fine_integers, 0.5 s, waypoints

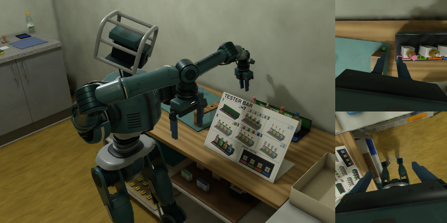R 413 -50 446, 0 0 -100, 0 -100 0, 110. L 54 801 167, 3 14 -99, 97 -23 0, 32. Base. Camera 1092 -744 1073, -64 58 -50, 68 73 -4
41338,-4954,44569,-31409,2,2,11000,5410,80077,16713,-23923,-18849,-1686,3178,0,0,0

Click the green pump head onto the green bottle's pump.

41348,-4948,44565,-31417,5,0,11000,2245,80227,12797,-24346,-19788,72,3178,2,-3,0
